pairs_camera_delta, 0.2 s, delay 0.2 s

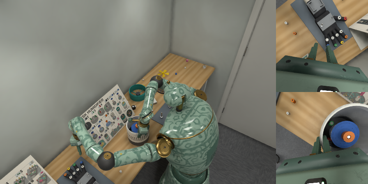R 6 290 1307, -22 73 64, -16 -68 72, 8. L -338 376 1206, 8 91 41, -100 9 -2, 28. Base. Camera 1251, -6 -72 -69

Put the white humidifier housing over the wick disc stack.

R: position x=+0 y=+0 z=+0 grip=+15 | L: position x=+0 y=+0 z=+0 | base forward=+0 left=+0 turn_left=+0.0
